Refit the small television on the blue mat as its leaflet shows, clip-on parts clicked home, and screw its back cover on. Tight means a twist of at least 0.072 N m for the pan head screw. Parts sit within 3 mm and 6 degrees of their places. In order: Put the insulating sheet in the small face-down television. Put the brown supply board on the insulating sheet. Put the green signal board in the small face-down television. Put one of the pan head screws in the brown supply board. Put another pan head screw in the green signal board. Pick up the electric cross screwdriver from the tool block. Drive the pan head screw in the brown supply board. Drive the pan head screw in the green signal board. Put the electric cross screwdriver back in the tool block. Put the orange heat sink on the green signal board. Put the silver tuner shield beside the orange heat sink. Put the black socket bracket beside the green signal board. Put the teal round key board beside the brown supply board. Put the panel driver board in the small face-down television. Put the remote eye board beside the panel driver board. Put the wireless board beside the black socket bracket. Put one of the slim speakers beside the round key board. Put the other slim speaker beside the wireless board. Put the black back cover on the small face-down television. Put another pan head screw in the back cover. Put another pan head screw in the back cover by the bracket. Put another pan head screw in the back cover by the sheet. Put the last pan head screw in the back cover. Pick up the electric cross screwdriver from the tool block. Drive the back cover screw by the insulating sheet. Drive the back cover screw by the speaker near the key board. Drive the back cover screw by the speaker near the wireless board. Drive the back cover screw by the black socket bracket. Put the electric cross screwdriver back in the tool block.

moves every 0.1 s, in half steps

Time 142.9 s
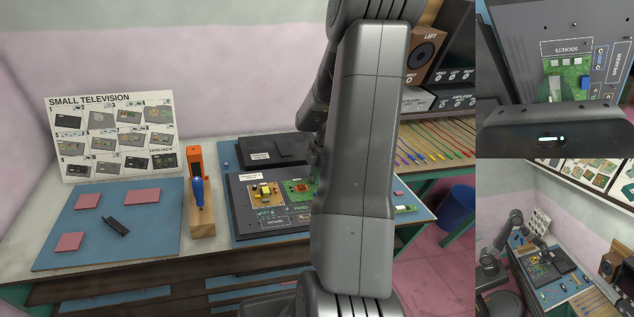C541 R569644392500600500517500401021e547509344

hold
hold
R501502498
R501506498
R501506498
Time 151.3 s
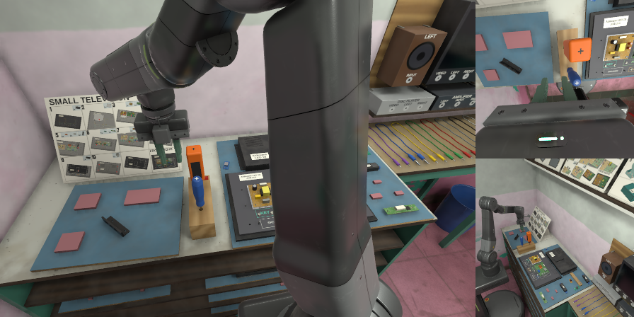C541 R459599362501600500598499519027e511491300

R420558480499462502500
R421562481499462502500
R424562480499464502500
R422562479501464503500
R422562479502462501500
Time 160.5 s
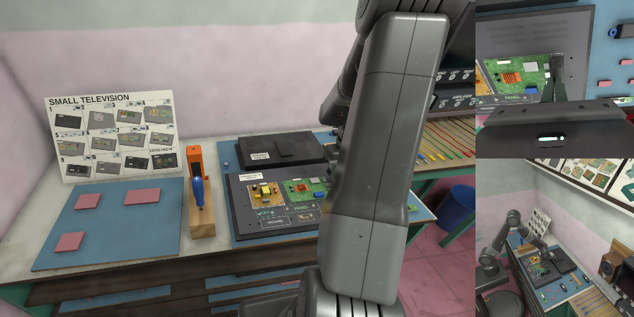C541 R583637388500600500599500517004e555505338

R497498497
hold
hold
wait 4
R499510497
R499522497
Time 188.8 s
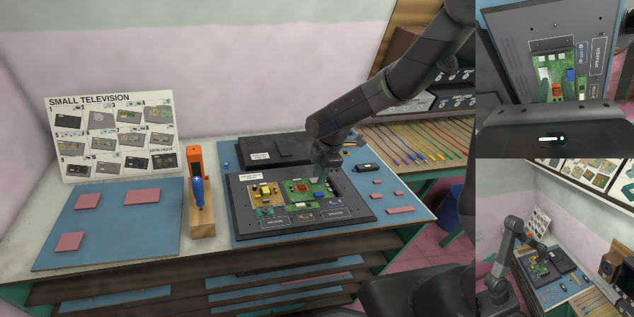C541 R571637388500600500512500401026e582501336

R576500583501506498500
R574500583500506500500
R574500583500508500500
R573498584501508498500
R574498583503506499500
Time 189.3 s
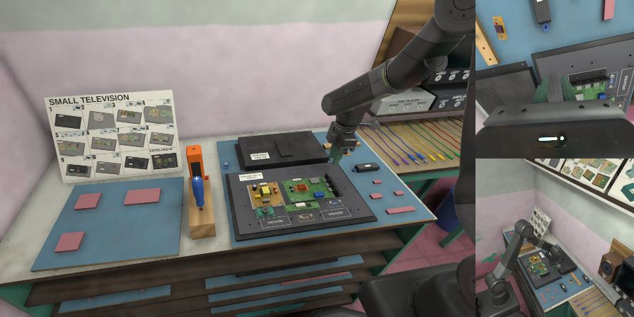C541 R590637411500600499506499400026e592507350

R574500583503506499500
R574500583501506498500
R574500583500506500500
R570504577500506500500
R561516568503506499500
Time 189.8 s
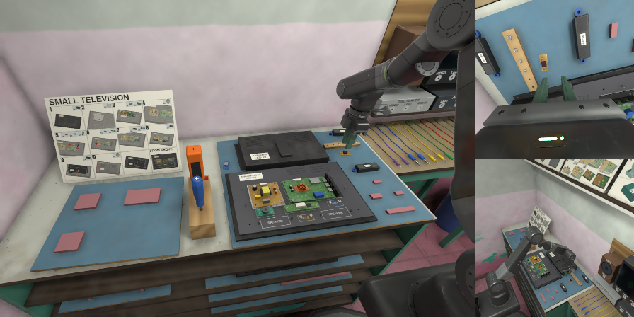C541 R609638434500600499500499400026e602516364

R541528547503504499500
R519534521
R505530504
R499520497
R499510497
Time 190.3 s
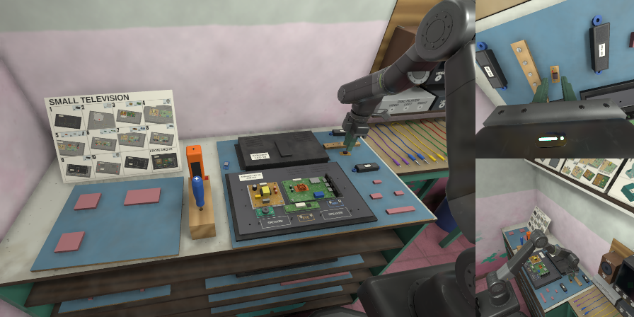C541 R613645438500600500499500400026e604523371

hold
hold
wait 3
R497498497
hold
hold
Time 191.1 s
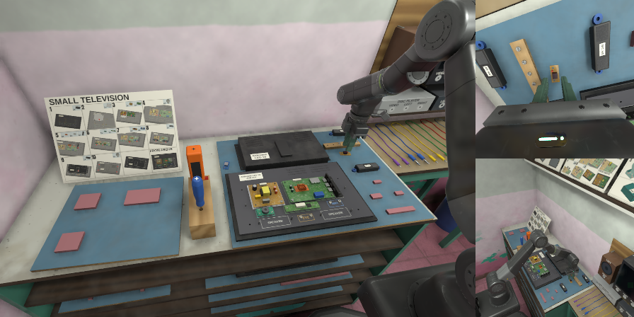C541 R613645438500600500499500400026e604523371

hold
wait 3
R499514497
R499530497500498500500
R499532497
R498524499
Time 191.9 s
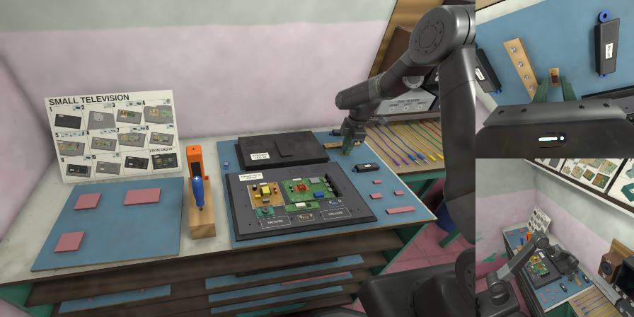C541 R613651438500600500500500400026e604526373

R499512497
R501502498
hold
hold
R500498500500500500474
hold
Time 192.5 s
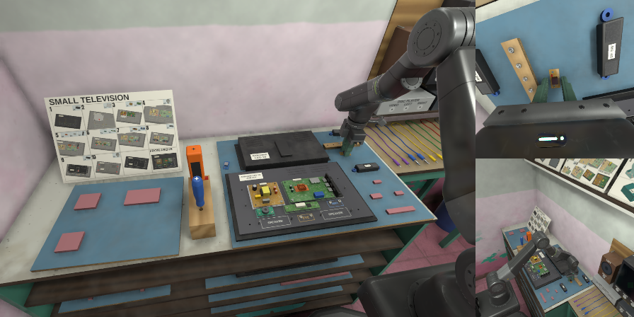C541 R613652438500600500500500400026e604527374

hold
hold
hold
hold
R499494497
R499474497
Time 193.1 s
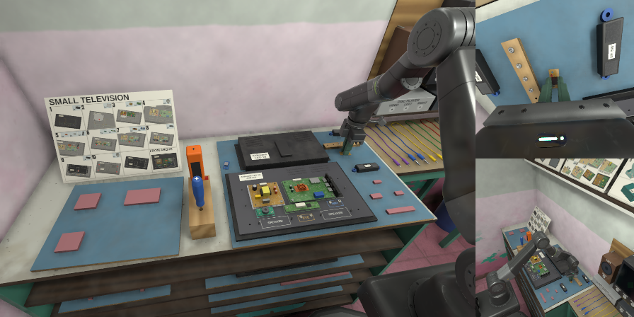C541 R613652438500600500500500400011e604527374

R500450496
R494430489
R484426476500498500500
R462448450500496500500
R443476423500496500500
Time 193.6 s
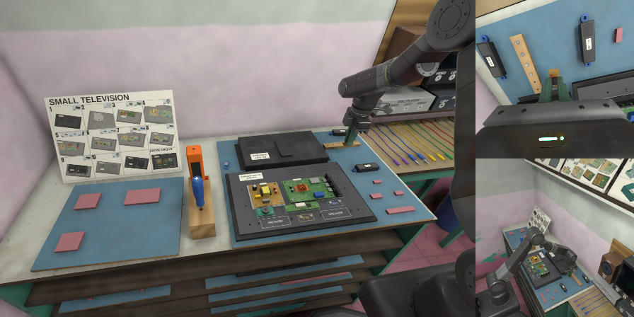C541 R609637433500600500501500400011e602516364

R433492410500494500500
R434496408498494499500
R433498410498494499500
R433498410499494502500
R434498408499496502500
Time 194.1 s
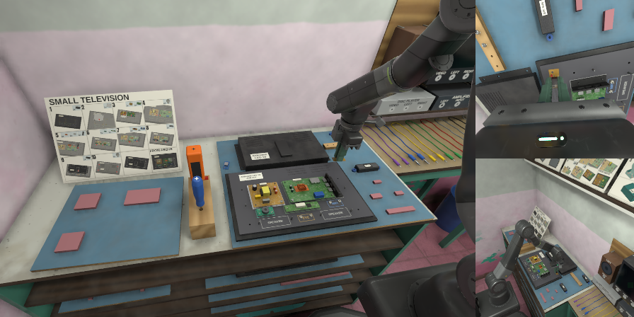C541 R591636408500600500506500400011e593505349

R436500409499496502500
R433500410500494500500
R433498410500494500500
R434498408499494502500
R436498409497494501500
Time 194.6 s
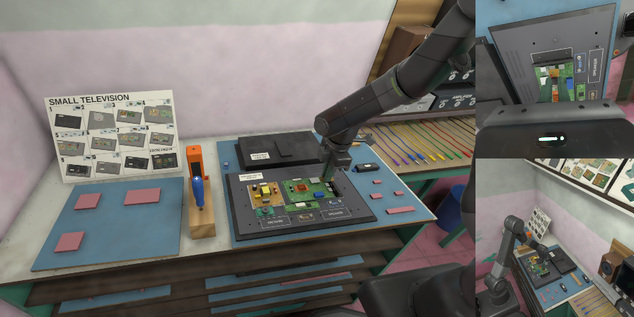C541 R573636383500600501511501401011e585499334

R436498409497494501500
R435500411499494502500
R436500413
R442502420500496500500
R462510445
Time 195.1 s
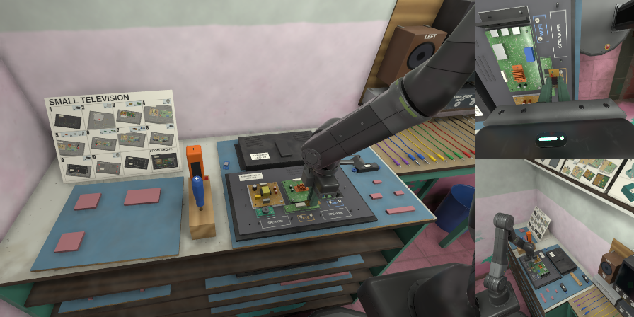C541 R557636360501600501516500401011e577496320

R483520473
R494522493
R498514499
R502506501
hold
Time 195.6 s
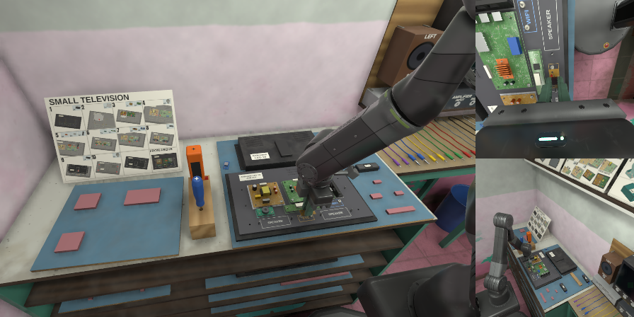C541 R554640356500600500516500401011e572498321

hold
hold
hold
hold
hold
R502500501
hold
hold
R503498499
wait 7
R501512498
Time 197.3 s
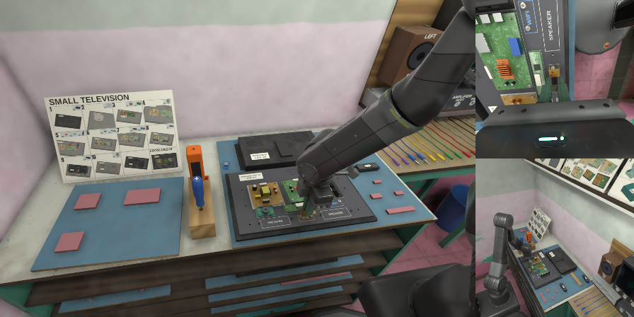C541 R554640356500600500516500401011e572498321

R501522498500498500500
R503522499
R503514499
R503512499
R503510499
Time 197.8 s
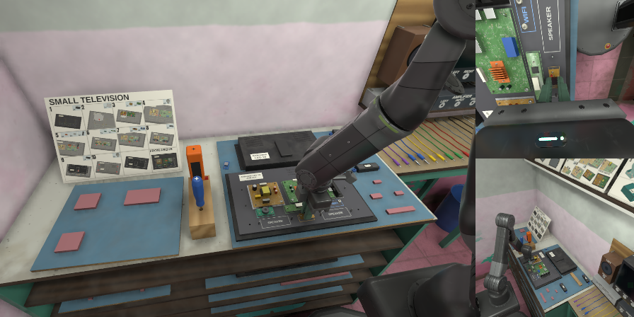C541 R554645356500600500517500402011e568501324

R500506500
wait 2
R502506501
R502510501
R502514501
R501516498
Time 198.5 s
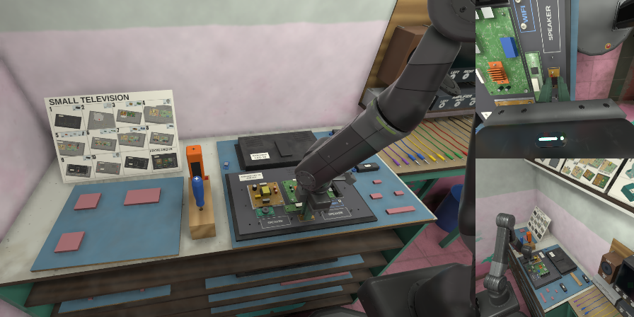C541 R554646356500600500517500402011e568501325

hold
hold
R503506499
R503500499
R503494499
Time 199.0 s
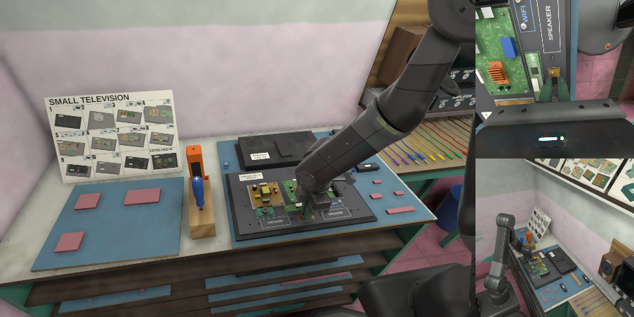C541 R554646356500600500517500402011e568501324

R501492498
R501490498
hold
hold
R501490498500500500517
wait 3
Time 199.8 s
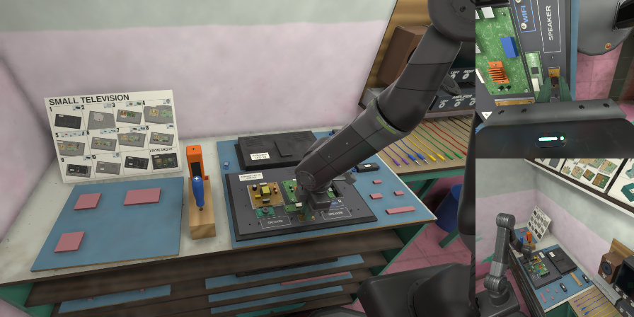C541 R554645356500600500517500402025e568501324

R503492499
hold
R502488501
R497464503500498500500
R484456517500490500500
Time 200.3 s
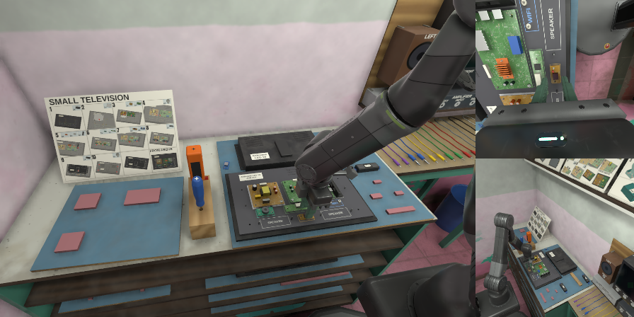C541 R554640357500600500519500402028e571499322

R462468540500476500500
R445484560500466500500
R438494567500462500500
R438500567500462500500
R438500565500462500500
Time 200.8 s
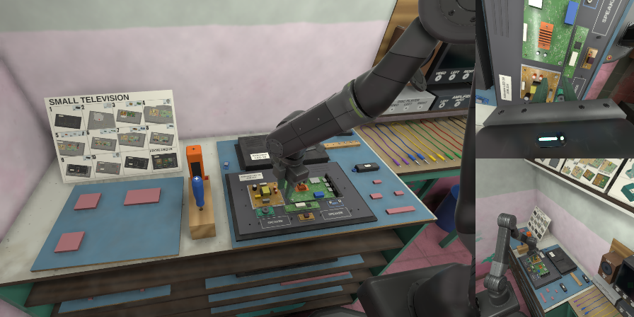C541 R538637373501600500549500413028e568502326

R438498565499462502500
R438498565499462502500
R438500565500462500500
R438500565502462501500
R438498565502462501500
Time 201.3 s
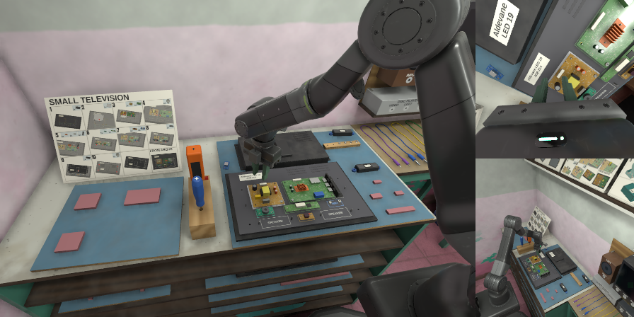C541 R520637391500600500577500436028e559513336

R439496564502462501500
R439498564499462502500
R441498564499462502500
R440498566502462501500
R438498565502462501500
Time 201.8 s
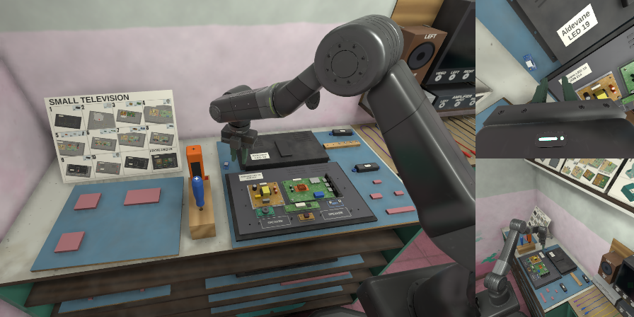C541 R502637409500600500595499468028e550526345

R442506563500464500500
R449516557500468500500
R462528539501476503500
R482534517
R498528504
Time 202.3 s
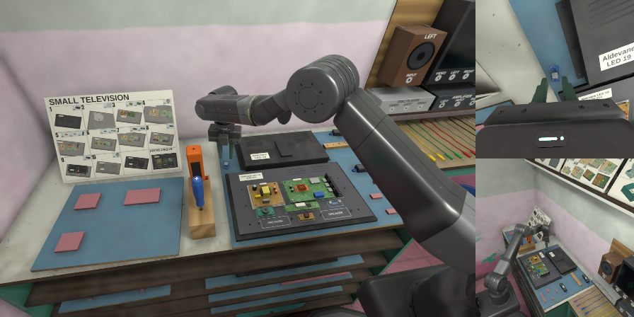C541 R492644419500600500599500488028e542543352

R503518499
R503508499
hold
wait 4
R502498496
hold
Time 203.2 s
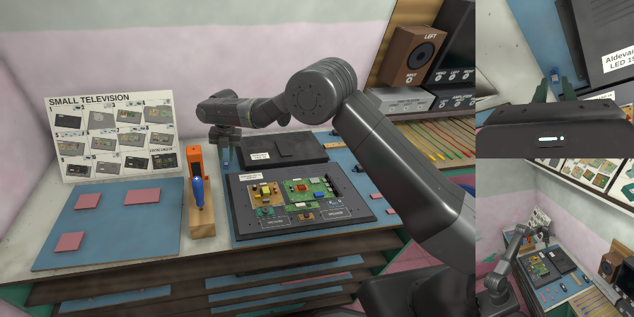C541 R492646419500600500599500488028e542545353

hold
hold
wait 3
R502512496
R502528496500498500500
R501532498
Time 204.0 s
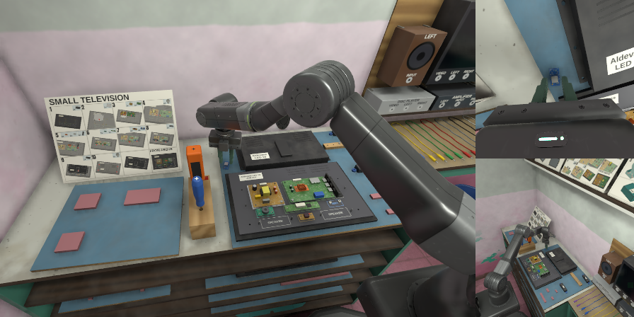C541 R492650419500600500599500489028e541546353

R503522499
R503510499
hold
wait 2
R501498498500500500472
hold
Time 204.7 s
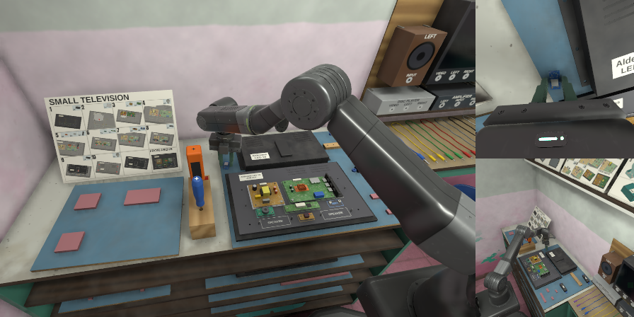C541 R492652419500600500599500489028e540548354

hold
hold
hold
hold
R503484499
R503460499
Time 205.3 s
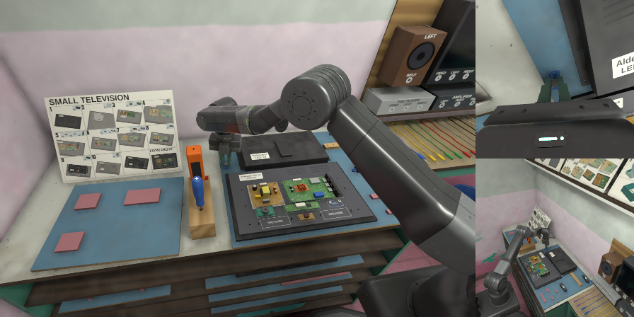C541 R492651419500600500599500489013e541548354

R509436495500498500500
R518422488500492500500
R542434476500476500500
R573462459500458500500
R593486448500446500500
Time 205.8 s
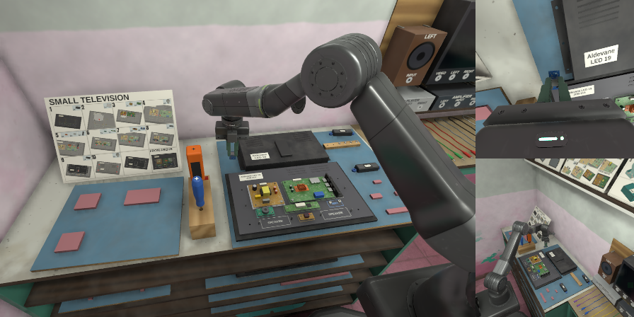C541 R501636414500600500600500506013e548531349

R599494443500442500500
R600498442501440498500
R600498442501440498500
R598498441498442499500
R599498443498442499500
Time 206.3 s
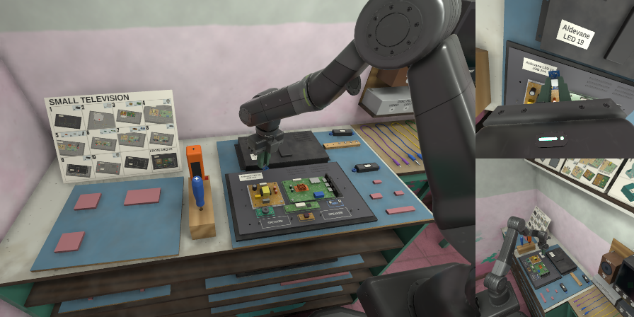C541 R528636399500600500581500558013e562514341

R601498444500440500500
R599498443501440498500
R599498443501442498500
R597498443500442500500
R599498443498440499500
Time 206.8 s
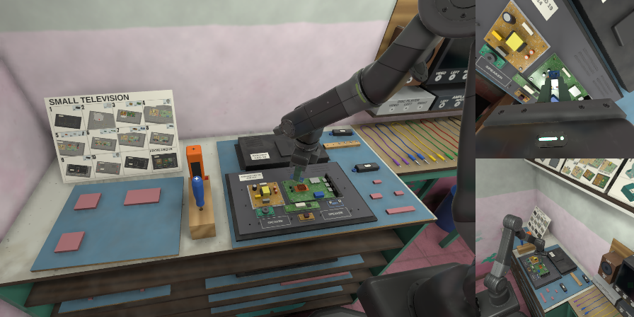C541 R554636385499600500538500592013e576502334

R600498442499440497500
R597498443501442498500
R594498446500444500500
R574506457500456500500
R545518475500474500500
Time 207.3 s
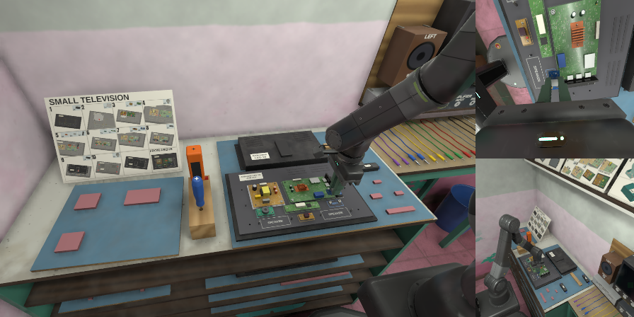C541 R579636371499600500488500599013e587496329

R520522489499488497500
R506518496
R501510498
hold
hold
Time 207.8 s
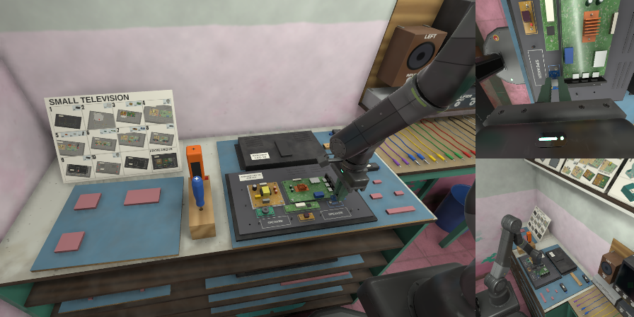C541 R582640370500600500483500599013e586497332

hold
hold
hold
hold
hold
hold
R500500500
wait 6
R501512498
R501522498
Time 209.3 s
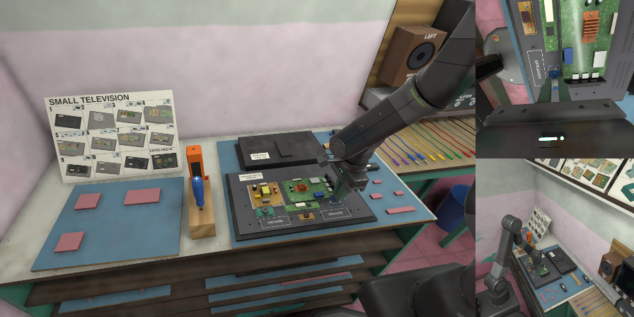C541 R581641370500600500483500599013e585498333

R501522498
R503516499
R503512499502498501500
R501510498
R501506498500500500500
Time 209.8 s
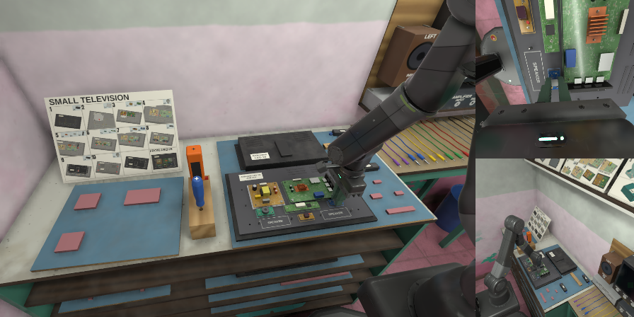C541 R581646370500600500482500598013e583501337

hold
hold
R503508499
R503512499
R503514499
R503516499
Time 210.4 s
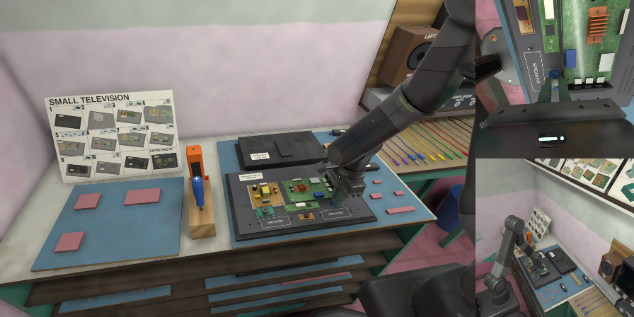C541 R581646370500600500483500598013e583501337

hold
R503514499
R503508499
R503500499
R503496499
R503492499
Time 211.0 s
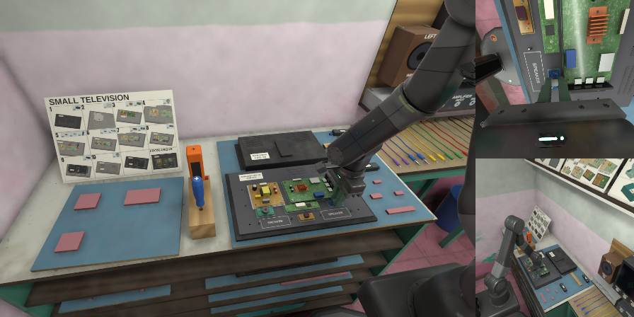C541 R581646370500600500483500598013e583501337

hold
hold
R503492499500500500513
hold
hold
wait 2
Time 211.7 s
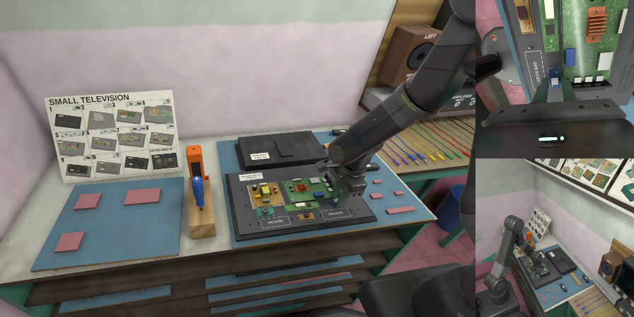C541 R582645370500600500483500599026e584500336

hold
R502486501
R503462503
R513454527
R528468563500502500500
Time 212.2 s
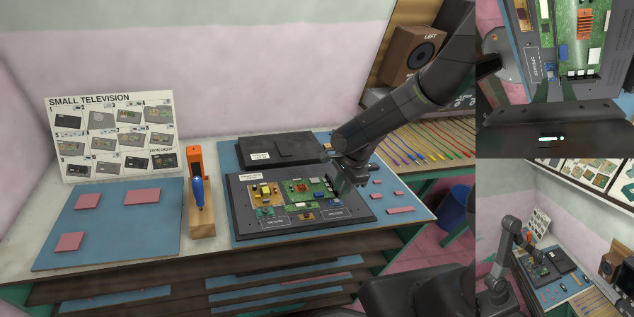C541 R583638375500600500483500599026e588497332

R538484591500504500500
R542496602500504500500
R544498603500504500500
R544500603500504500500
R542500602501504498500
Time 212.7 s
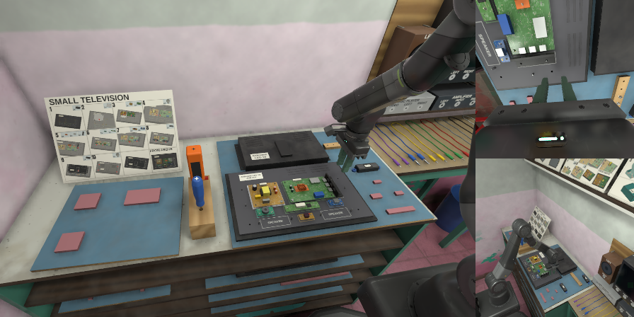C541 R594637403500600499487501599026e594503346

R542500602503504499500
R542498602502504501500
R542498602500504500500
R542500602501504498500
R542500602503504499500
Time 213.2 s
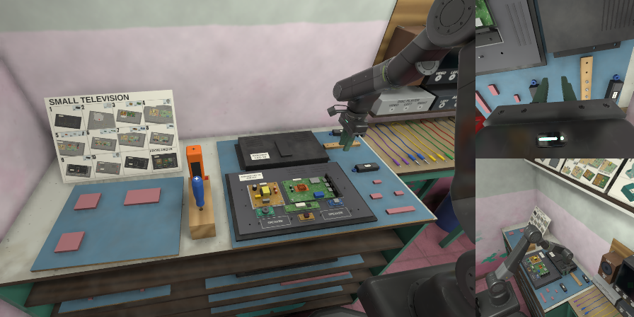C541 R605637431500600499490501600026e600514362

R542498602502504501500
R542498602502504501500
R542498602503504499500
R542498602501504498500
R541500599500504500500
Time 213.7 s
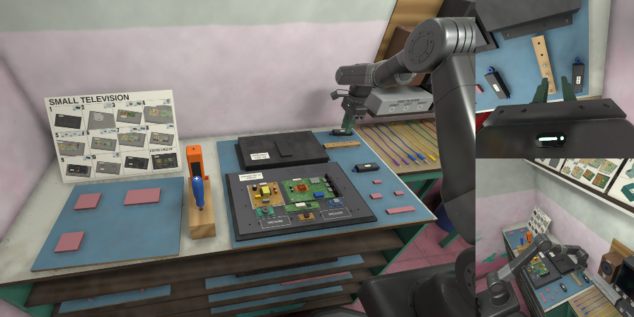C541 R616637460500600499494501600026e606532377

R539504594502504501500
R531512571
R515526537
R504528512
R500518500
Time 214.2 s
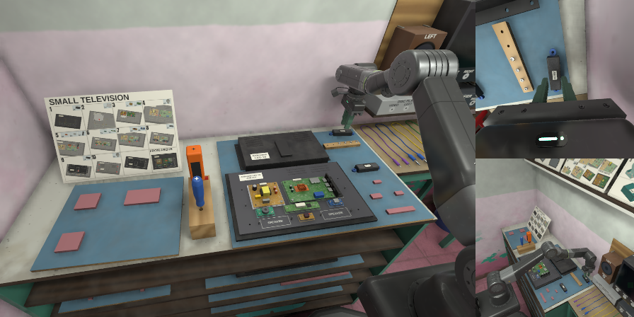C541 R621642473500600500495500600026e609549387

R499508497
R499502497
hold
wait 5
R499496497
hold
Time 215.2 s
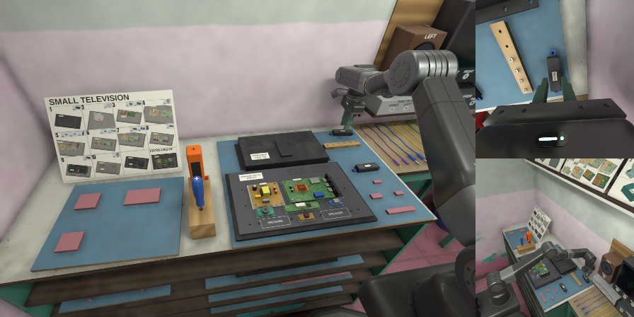C541 R621643473500600500495500600026e609549387

R498498499
hold
R499500497500500500516
hold
hold
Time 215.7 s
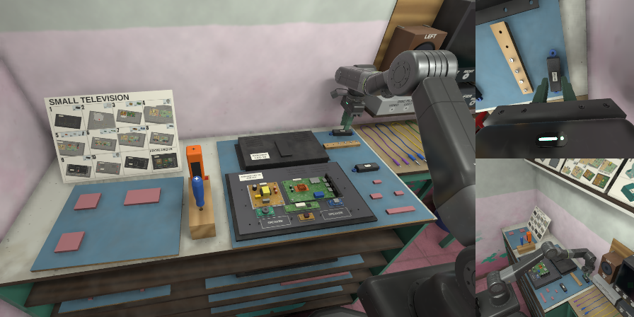C541 R621643473500600500495500600026e609550387

hold
hold
hold
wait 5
R499516497
R496532498
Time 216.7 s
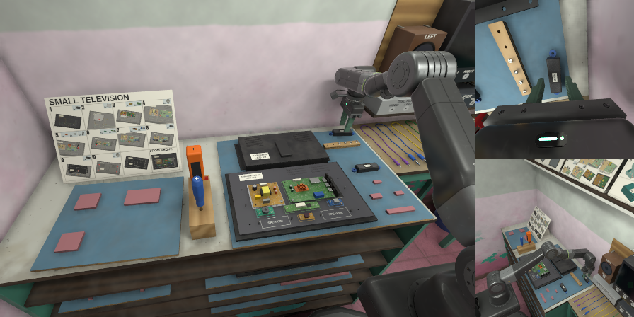C541 R621646472500600500495500600042e609550387

R496536498
R498528499
R502518496
R501502498
hold
hold
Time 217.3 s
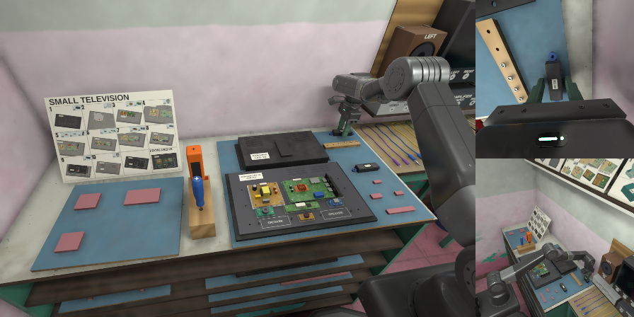C541 R620651473500600500495500600042e608554389

R501498498500500500460
R501498498500500500460
R501498498500500500460
R499496497500500500469
R499494497
R499474497
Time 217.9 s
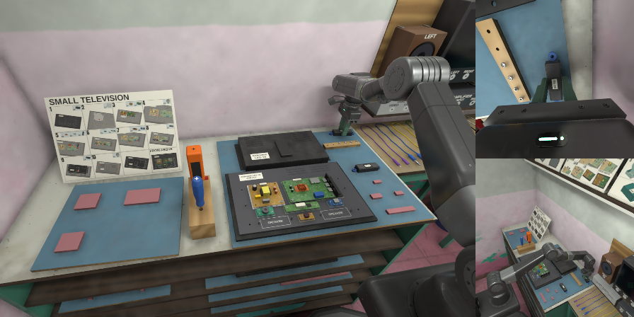C541 R620651472501600500496500600027e608553389

R499450497
R493428491500506500500
R483426478500516500500
R463446452500534500500
R445474428499550502500
